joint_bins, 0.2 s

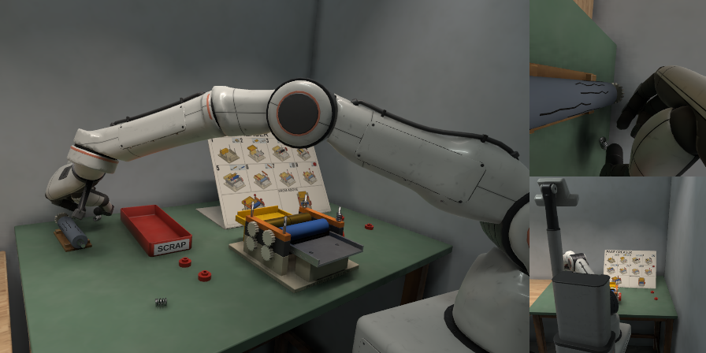R joints -47 64 46 -70 39 6, 781 551 33, 60 -41 -69, 56 83 0, 12, tips 24 43 155, 25 90 156, 9 61 105, -14 57 94, -31 56 85. Torso joints 429. Base. Camera -150 534 335, 87 -45 -20, -44 -89 8

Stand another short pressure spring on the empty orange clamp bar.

128 128 127 128 128 127 22 128 128 128 128 128 128 128 128 128 128 128 128 128 128 128 128 128 128 128
